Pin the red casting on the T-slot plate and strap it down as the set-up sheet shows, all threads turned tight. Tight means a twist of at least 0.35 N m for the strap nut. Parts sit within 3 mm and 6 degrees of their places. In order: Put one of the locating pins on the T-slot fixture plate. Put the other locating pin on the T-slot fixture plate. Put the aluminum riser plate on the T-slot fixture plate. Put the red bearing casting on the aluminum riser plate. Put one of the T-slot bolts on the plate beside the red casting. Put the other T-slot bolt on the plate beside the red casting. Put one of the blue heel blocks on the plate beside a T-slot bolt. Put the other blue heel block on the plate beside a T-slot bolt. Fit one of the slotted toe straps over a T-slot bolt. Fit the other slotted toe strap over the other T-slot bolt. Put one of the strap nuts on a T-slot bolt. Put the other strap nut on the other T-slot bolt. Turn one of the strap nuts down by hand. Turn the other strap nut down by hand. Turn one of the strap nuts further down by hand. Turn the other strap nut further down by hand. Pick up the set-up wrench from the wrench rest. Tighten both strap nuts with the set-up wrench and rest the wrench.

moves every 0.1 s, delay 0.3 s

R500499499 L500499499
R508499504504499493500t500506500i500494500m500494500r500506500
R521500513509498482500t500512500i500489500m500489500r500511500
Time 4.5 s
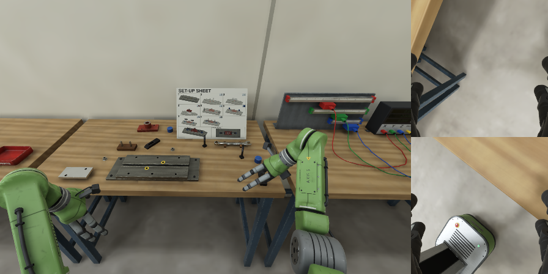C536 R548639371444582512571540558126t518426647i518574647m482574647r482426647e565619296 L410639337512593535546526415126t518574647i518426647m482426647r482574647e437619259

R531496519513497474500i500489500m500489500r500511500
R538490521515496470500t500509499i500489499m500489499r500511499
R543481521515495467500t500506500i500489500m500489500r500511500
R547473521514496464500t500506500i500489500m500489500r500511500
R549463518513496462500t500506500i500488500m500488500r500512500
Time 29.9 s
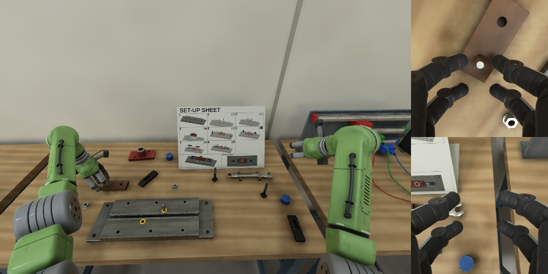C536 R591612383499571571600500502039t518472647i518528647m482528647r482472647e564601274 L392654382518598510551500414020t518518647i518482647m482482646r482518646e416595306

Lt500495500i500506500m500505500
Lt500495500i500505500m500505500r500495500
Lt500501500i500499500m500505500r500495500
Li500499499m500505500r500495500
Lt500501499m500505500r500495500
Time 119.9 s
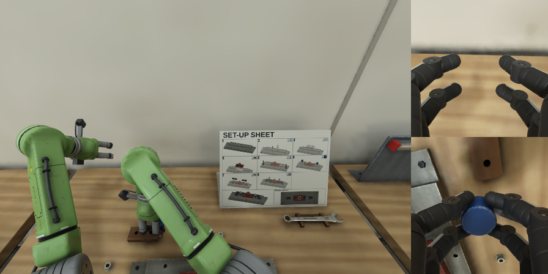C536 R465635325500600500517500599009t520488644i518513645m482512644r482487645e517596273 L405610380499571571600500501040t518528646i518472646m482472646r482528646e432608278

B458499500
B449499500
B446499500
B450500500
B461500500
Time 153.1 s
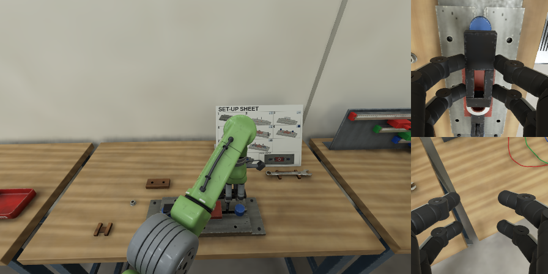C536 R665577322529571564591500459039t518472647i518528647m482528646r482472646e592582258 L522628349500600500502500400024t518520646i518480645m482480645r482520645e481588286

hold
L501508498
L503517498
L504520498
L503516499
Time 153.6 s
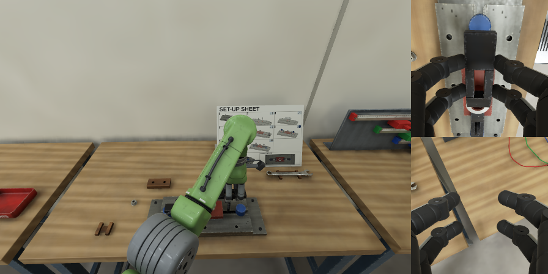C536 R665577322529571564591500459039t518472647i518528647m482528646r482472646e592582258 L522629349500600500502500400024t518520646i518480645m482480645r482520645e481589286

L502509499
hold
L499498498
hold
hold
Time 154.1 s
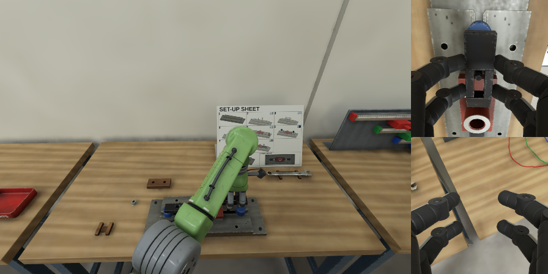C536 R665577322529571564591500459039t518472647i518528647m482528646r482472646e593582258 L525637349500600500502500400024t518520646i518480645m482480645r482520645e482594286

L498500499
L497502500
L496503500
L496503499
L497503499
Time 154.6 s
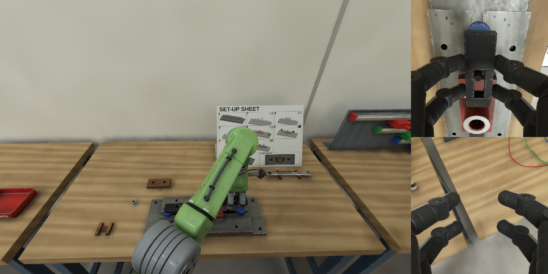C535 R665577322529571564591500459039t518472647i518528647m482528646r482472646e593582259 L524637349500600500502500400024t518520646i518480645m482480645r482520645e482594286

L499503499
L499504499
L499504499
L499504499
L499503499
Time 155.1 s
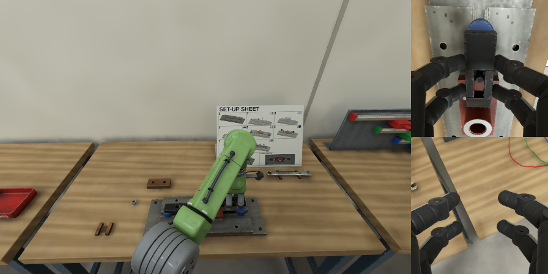C535 R665577322529571564591500459039t518472647i518528647m482528646r482472646e593582259 L523640349500600500502500400024t518520646i518480645m482480645r482520645e482596286

L499503498
L499503498
L499504498
L499504499
L499504499
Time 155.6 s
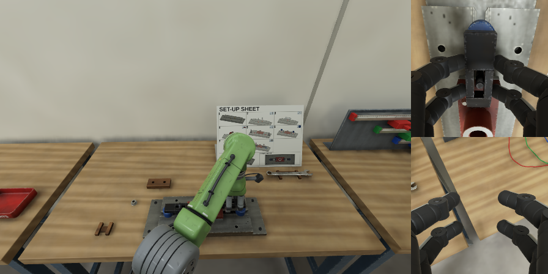C536 R665577322529571564591500459039t518472647i518528647m482528646r482472646e593582258 L523643349500600500502500400024t518520646i518480645m482480645r482520645e481598286

L499503499
L498503499
L499503499
hold
hold
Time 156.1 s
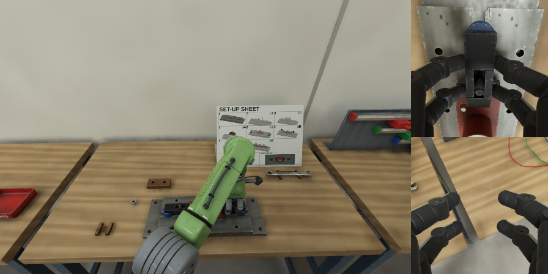C536 R665577322529571564591500459039t518472647i518528647m482528646r482472646e593582258 L523646349500600500502500400024t518520646i518480645m482480645r482520645e481600286

hold
L499500499t500484494i500524490m500522492r500478491
Lt500495499i500508498m500508498r500492498
Lt500501500i500499500m500499500r500501500
Lt500501500i500499500m500499500r500501500
Lt500502500i500499500m500498500r500501500
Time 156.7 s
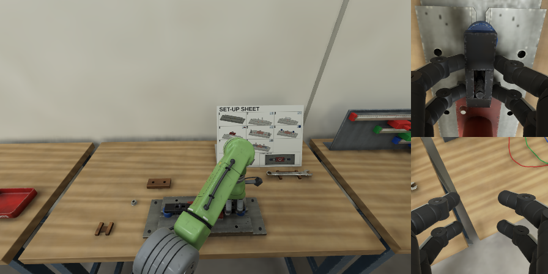C535 R665577322529571564591500459039t518472647i518528647m482528646r482472646e593582259 L523646349500600500502500400025t518520646i518480645m482480645r482520645e481600286

L499499499t500502500i500498500m500498500r500501500
Lt500503500i500496500m500497500r500503500
hold
Lt500502500r500503500
Lt500502500i500498500m500498500r500503500
Lt500502500
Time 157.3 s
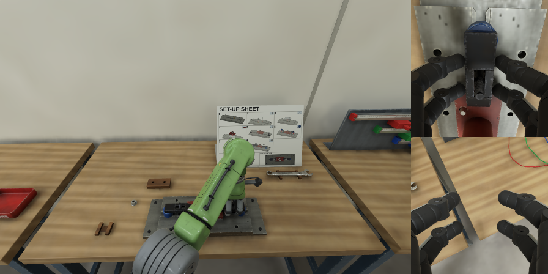C535 R665577322529571564591500459039t518472647i518528647m482528646r482472646e593582259 L523647349500600500502500400033t518524646i518476646m482476646r482524646e481600286

Lm500498501r500502501
Li500499501
Lt500501501
Lt500501500m500499500
L499496499
L499483499
L496471499500501500500t500497500i500503500m500503500r500497500e501485502
L480471500502503500500t500496500i500506500m500505500r500495500
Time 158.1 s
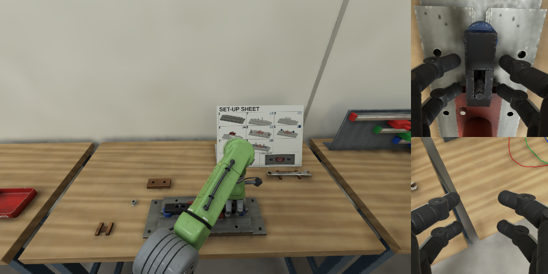C535 R665577322529571564591500459039t518472647i518528647m482528646r482472646e593582259 L523646349500600500502500400040t518528646i518472647m482472647r482528647e481600286

L462479502504506501500t500496500r500495500
L448487503505508502500t500499500i500502500m500501500r500498500
L440492504506509502500t500493498i500510497m500509497r500490497
L437496504505510502500t500499500i500501500m500502500r500499500
L437498504505510503500t500495499i500509498m500508498r500491498
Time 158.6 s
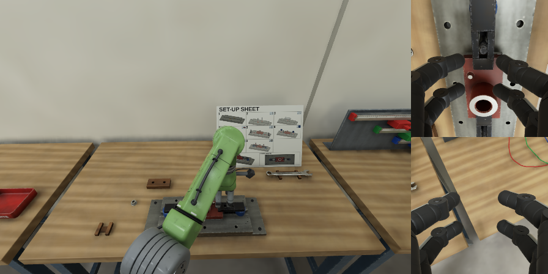C535 R665577322529571564591500459039t518472647i518528647m482528646r482472646e593582259 L506634351499600507492507401031t518524646i518477647m482476646r482523647e474597283

L437499505505510503500t500501501i500496501m500498501r500503501
L437500505504510503500t500501501m500498501
Re499500501 L437501505504510503500r500505501e478517497
L438503504504510503500
L438505504503509503500
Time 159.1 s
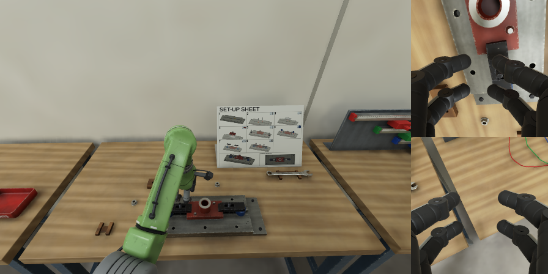C535 R665577322529571564591500459039t518472647i518528647m482528646r482472646e593582259 L476633354498599515475515404024t518521646i518481646m482480646r482519646e460605277

L438507505503509504500
L439511505502509504500e480511500
Re499500501 L443513504502509503500e481511502
L455511503502507502500
L468508502501505502500
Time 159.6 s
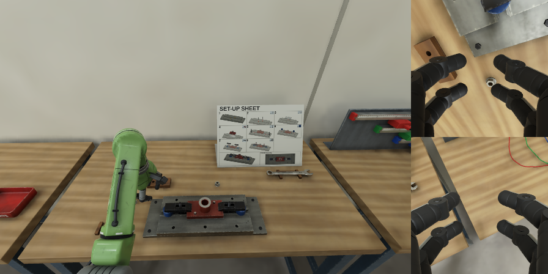C535 R665576322529571564591500459039t518472647i518528647m482528646r482472646e593581259 L443636357497598522457518411028t518522647i518478646m482479646r482522646e448612276

L484505500
L495501500
hold
L500499499
L499502500500502501500
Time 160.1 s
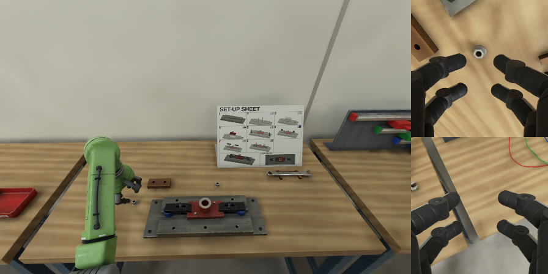C535 R666577322529571564591500459039t518472647i518528647m482528646r482472646e593582259 L429641359496597523450518415028t518522647i518478646m482479646r482522646e443616277

L495512508495511502500
L492522516490520503500
L491527520489524504500
L492527519490522503500
L494524512493515502500
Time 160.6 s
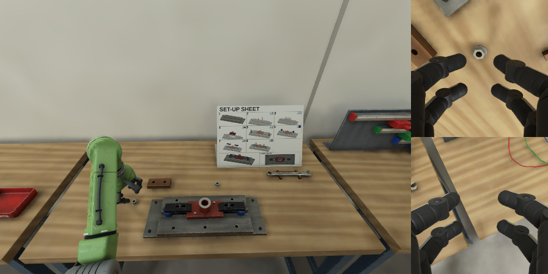C535 R665577322529571564591500459039t518472647i518528647m482528646r482472646e593582259 L428646363496599516437510423028t518522647i518478646m482479646r482522646e442615284

L497519504497508501500
L499517499
L499515499t500497500i500502500m500502500r500498500
L499509499t500495500i500505500m500505500r500495500
L499503500500500500500t500495500
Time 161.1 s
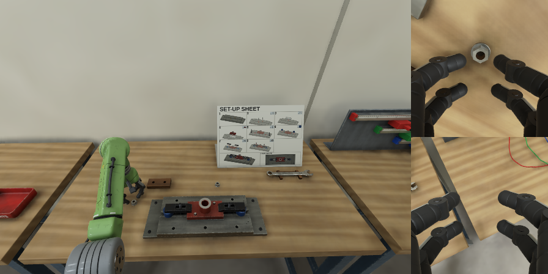C536 R665577322529571564591500459039t518472647i518528647m482528646r482472646e593582258 L425658368496600506420500440028t518522647i518478646m482479646r482522646e441617291

Lt500495500i500504500m500505500r500495500
Lt500495500i500505500m500504500r500495500
Lt500497499i500504499m500504499r500496499
Lt500490496i500513495m500513495r500487495
Lt500485494i500521491m500520491r500480491
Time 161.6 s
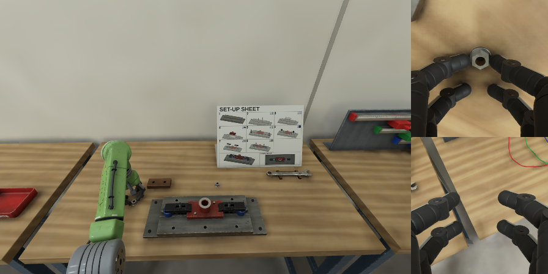C535 R665577322529571564591500459039t518472647i518528647m482528646r482472646e593582259 L425660368496600505420500440016t519516647i518484646m482485646r482515646e440618291

Lt500484493i500522490m500520490r500480490
Li500521491m500513494r500487494
Lm500513494
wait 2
L499490498
L502477498500499500500t500486494i500519492m500511494
L515467495500492500500i500518492m500511495r500489495
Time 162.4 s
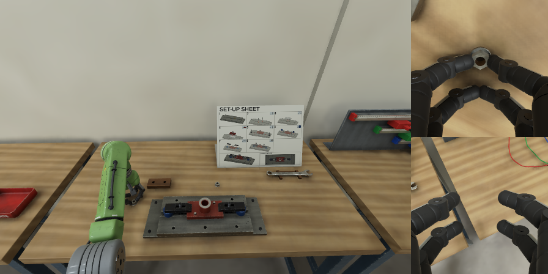C535 R665577322529571564591500459039t518472647i518528647m482528646r482472646e593582259 L425660368496600506420500440011t519514646i518487645m482495643r482506643e441618291

L530464491499485499500m500510495
L541464488499479499500i500518493r500490496
L549465486499475499500t500487495i500517493
L554471485499473499500m500509496
L556477484498472499500t500488495i500517493r500491496
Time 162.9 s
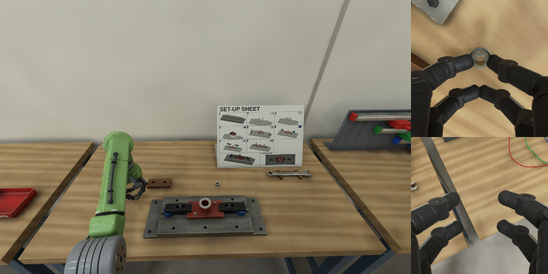C535 R665577322529571564591500459039t518472647i518528647m482528646r482472646e593582258 L437644365495600504433500425012t519514646i518487645m482495643r482506643e446607289

L557484484498471499500t500489496i500515494m500507497r500493497
L559490484499470499500t500491497i500513495m500505498r500495498e523486494
L560496483499469500500t500492497i500512496m500504498r500496498e524496496
L560499483499469500500t500493497i500510497m500502499r500498499e525498498
L560501483500469500500t500494498i500507498m500501500r500500499e525497499
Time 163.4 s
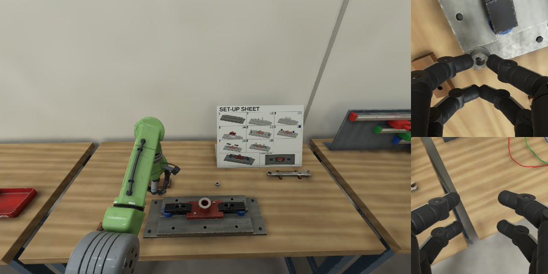C535 R665577322529571564591500459039t518472647i518528647m482528646r482472646e593582259 L464634358495600501474499403012t519514646i518486646m482494643r482506643e458594284

L560501484500470500500t500495498i500506498m500499500r500501500e525497500
L559502484500470500500t500496499i500505498m500498501r500502501e526498501
L557502484501471500500m500498501r500502501e526498502
L546502487501476500500i500506498r500501501
L532501490501482500500t500496498
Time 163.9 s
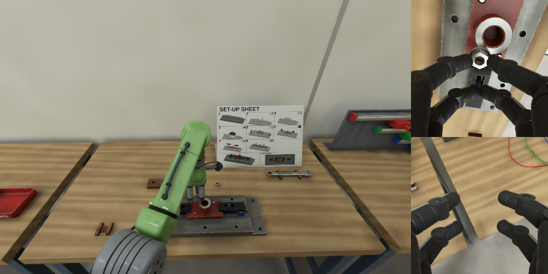C535 R665577322529571564591500459039t518472647i518528647m482528646r482472646e593582259 L497634349494600497530499405013t519514647i518485646m482493644r482508644e471593283

L515500494501490499500t500497498i500504498m500498500r500501500
L504500497t500498499i500503499m500497501r500502501
L499500499500500499500t500497499i500504499m500498501
Lt500494498i500508497m500503499r500497499
Lt500490496i500514495m500510496r500491496
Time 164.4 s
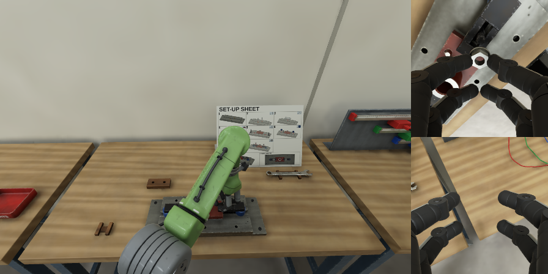C535 R665577322529571564591500459039t518472647i518528647m482528646r482472646e592582258 L515635344494600496560501420014t519515646i518485646m482491645r482509645e478591283

L500501500
L501502501t500491497m500506498
L502502501t500492497i500511496m500503499r500497499
L502502501t500493498i500509497m500501500r500498500
L502503501t500495498i500507498m500499500r500500501
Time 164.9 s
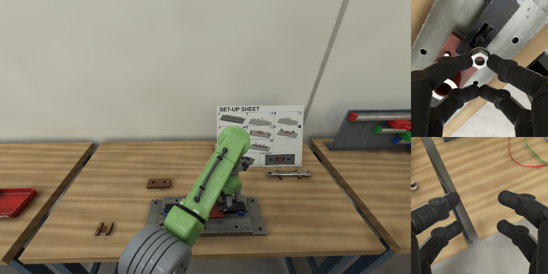C535 R665577322529571564591500459039t518472647i518528647m482528646r482472646e592582259 L515636344494600496560500420012t519514646i518486646m482494644r482507644e478591284

L502503501t500496499i500506499m500498501r500501501
L501503500t500497499i500505499m500497501r500502501
L500504500i500504499m500497501r500503501
L500504499t500497499r500503501
Re501500501 L500504499t500498499i500503499m500498501r500503501e502507502
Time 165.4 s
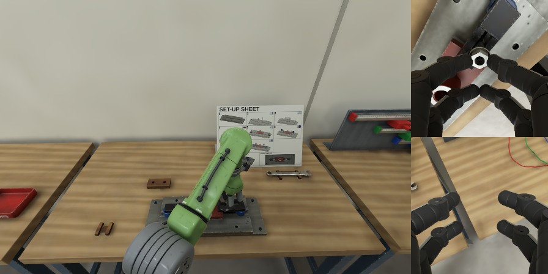C535 R665577322529571564591500459039t518472647i518528647m482528646r482472646e592582258 L517638346494600496560500420013t519514647i518485647m482492645r482508645e479592285

L499505499m500498501
L498505499
L498504499i500502499r500502500
L499504499m500499500
L499504498
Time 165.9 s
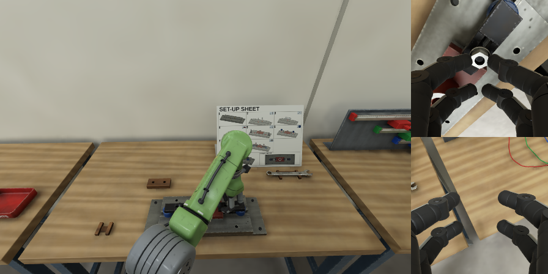C535 R665577322529571564591500459039t518472647i518528647m482528646r482472646e592582258 L517640346495600496560500420014t519515647i518485647m482489646r482511646e480595285

L499504498t500497499i500505498m500501499r500499499
L499504499t500494498i500508497m500505498r500495498
L499499499t500493498i500511496m500508497r500492497
Li500510497m500506498r500494498
Lt500493497i500511496m500505498r500495498
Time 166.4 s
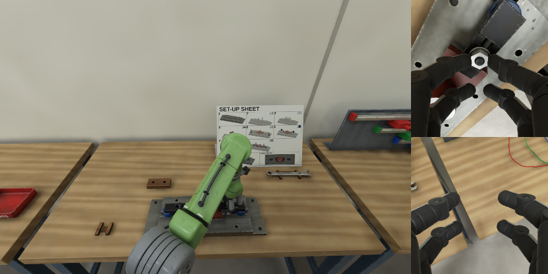C535 R665577322529571564591500459039t518472647i518528647m482528646r482472646e592582259 L517642346495600497560500420014t519514646i518485646m482489646r482512646e480597285

Lt500492497i500512496m500504498r500496498
hold
hold
L496500502500523500500t500494498i500509497m500501500r500498500
L495501505500547500500t500495499i500507498m500499501r500500501
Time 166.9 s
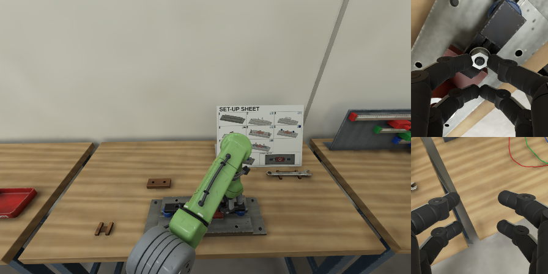C535 R665577322529571564591500459039t518472647i518528647m482528646r482472646e592582258 L517642346495600496560500420012t519514646i518486646m482494644r482507644e480596285

L496501507500556500500t500496499i500506498m500498501r500502501e502507503
L498501508500556501500t500497499i500504499m500497501r500503501e502502503
L500502508500556501500m500497501e502501502
Re501500501 L502502507500556500500t500498499i500503499m500497501r500503501e502507504
L503501506500556500500e503508503
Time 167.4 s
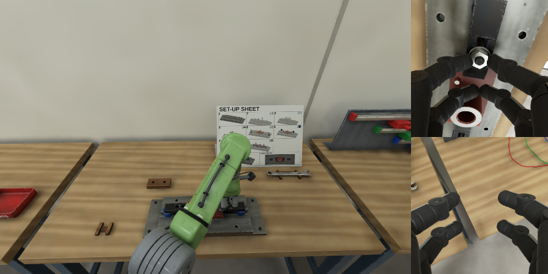C535 R665577322529571564591500459039t518472647i518528647m482528646r482472646e592582259 L516642349493600500499500400013t519514647i518485646m482492645r482508645e480599286

L505501505500556500500m500498501r500502501
L507501504500556501500
L508501502500556501500t499497499i500505499m500501500r500499500
L508501500500556500500m500502499
L508501498500556500500
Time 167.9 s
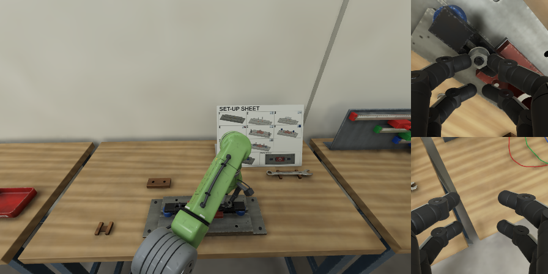C535 R665576322529571564591500459039t518472647i518528647m482528646r482472646e593581259 L519641353497600506408500460014t519514647i518485646m482489646r482511646e481602287

L508501496500557500500t500497499m500501499e502505501
L508501494500556500500i500504499m500499500e501501500
L507501493500556500500r500501500e501500499
L505501491500556499500e500500500
Re501501501 L504501490500556499500i500504499r500500499e499497498
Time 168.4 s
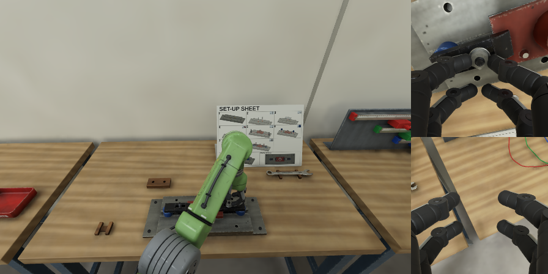C535 R665576322529571564591500459039t518472647i518528647m482528646r482472646e592581259 L524642353503600506414500551014t518515647i518485646m482491645r482510646e482605288

L502501489500556500500t500495498i500506498m500502499r500498499
L499501489500556500500t500494498i500507498m500503499r500497499
L497501490500552500500t500495498i500506498
L497501493500533500500t500499500i500502500m500500501r500501500
L498501496499512500500t500501500i500499500m500497501
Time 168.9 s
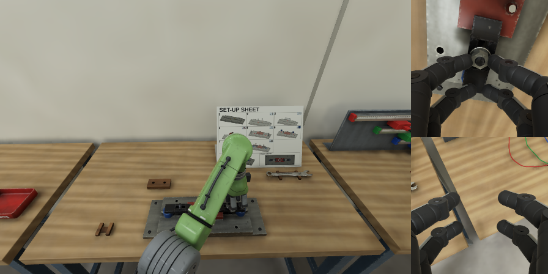C535 R665578322529571564591500459039t518472647i518528647m482528646r482472646e593583259 L526643349506600500501500600013t519515647i518485646m482490645r482510645e482606288

Lt500502500i500498500m500496501r500504501
Lt500502500i500497500m500496500r500504501
L499501499t500503500i500497500m500496500r500504500
Lt500505500i500495500m500493500r500507500
Lt500505500i500497500m500493501r500507501
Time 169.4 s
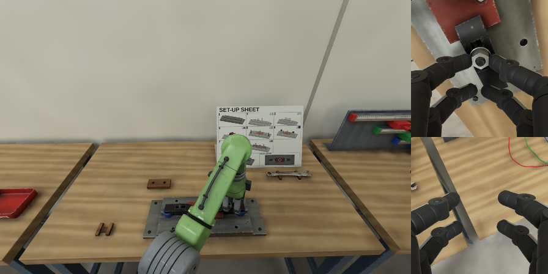C535 R665578322529571564591500459039t518472647i518528647m482528646r482472646e593583259 L526643347506600497540500592016t519516647i518484646m482489645r482511645e482607288

Lt500504500m500494501r500506501
Lt500501500i500499500m500496501r500504501
hold
Lt500499500
Lm500499500
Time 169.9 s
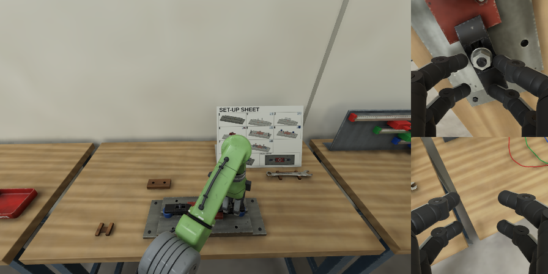C535 R665578322529571564591500459039t518472647i518528647m482528646r482472646e592583259 L526643347506600497540501592026t519522647i518480646m482481646r482519646e482607288

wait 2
R484506510495492495500t500505500i500495500m500495500r500504501e499510509 L499486499
R469514522489484491500e499521519 L497473499501498500500t500503500i500497500m500497500r500504500e499475500
R460520530486479489500t500505500i500495500e497524526 L490473502502489500500t500507500i500493500m500493500r500508500e494473496
R455521533485476488500t500503499i500495499m500496499r500504499e492521527 L481481505504479500500m500493500e489481493
R452522533485474488500t500510497i500487496m500487496r500513496e487517525 L475489506505471500500e486489490
R451521531486474488500t501500500i500499500m500499500r500502500e482511521 L473492507506467499500t500501500e485493488
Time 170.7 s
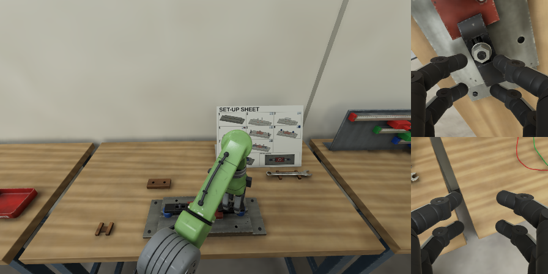C535 R657582329526575561596488474031t518477647i518524647m482524646r482475647e591590265 L525636347506600498537500593029t519523647i518478646m482478646r482522646e481599287

R450522528487473489500t500498501i500502501 L472495507506467498500i500499500
R449522525488473490500i500506502 L473495507506467498500
R448522522489473491500 L473495508506467497500
R447521520490473491500e488503507 L473495508506467496500e489512494
R445521518491473492500r500499500e488501505 L472496508506467494500e489516496
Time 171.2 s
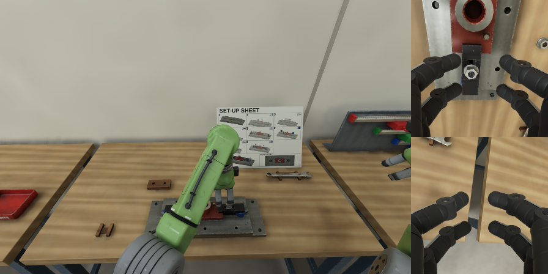C535 R631596346517585550590466527025t519479646i518520646m482520646r482480646e581598276 L512633351506599511481490598040t519528647i518473646m482472646r482528646e473598280

R443521515492474492500 L472496508506467493500
R442520512493474492500 L472495509506468493500
R443519511494474492500 L472495508506468492500
R443520511494474493500 L471495508506468491500
R443521511494473494500 L471495509506468490500
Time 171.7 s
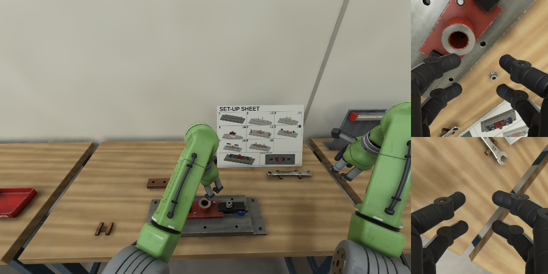C536 R602606356509591541558462572027t518478647i518521647m482522646r482478647e568600279 L498628357504597525427486566040t519528647i518472646m482472646r482528646e466601277

R443520511494473494500 L471495510505468490500
R443520512495473495500 L471495511505469489500
R444520513495473495500e480503507 L471495511506469488500
R444521514496472495500e480500507 L471495510506469487500
R444521514497472495500e480502510 L471494510505470486500
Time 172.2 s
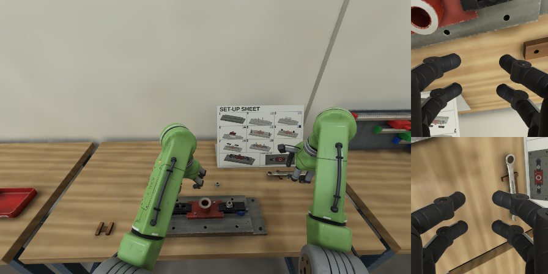C535 R568619363502595532506468594027t518478647i518521647m482522646r482478647e556606282 L481625364503592538400500506040t519528647i518472646m482472646r482528646e460603274

R445521515498472495500 L470495511505470486500
R445521517499471495500 L470495512505470485500
R446521518499471495500 L471495511505471484500
R448521518499472495500 L470495511505471484500
R452519517500474495500 L470494511505471484500
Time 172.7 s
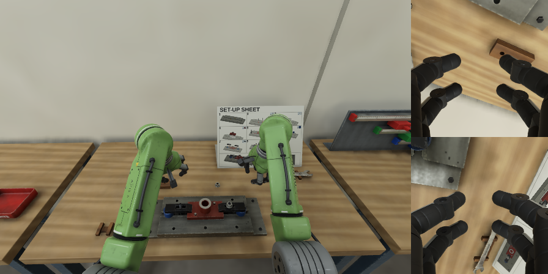C535 R541630371498596526459475588027t518478647i518521647m482522646r482478647e545608289 L467624370502588547413525457040t519528647i518472646m482472646r482528646e455604273

R463514513501480497500 L471494510505471483500
R476509509501486498500 L472494508506471482500
R489504504 L472494507505472482500
L472494506505473481500
R502499499501500501500 L473494505505473481500
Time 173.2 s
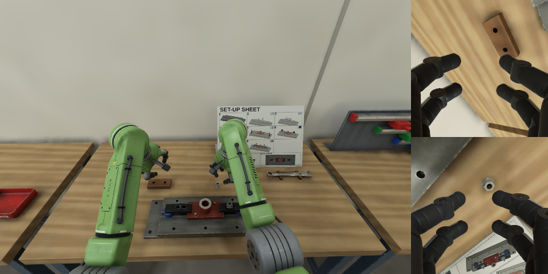C536 R517640380495597523422482560027t518478647i518521647m482522646r482478647e536609296 L451621377501584555460551424040t519528647i518472646m482472646r482528646e450604273

L473495504504472481500
R501499499 L473495503504473480500
L473495503504474479500
L473495501504474479500
L473494500504474479500
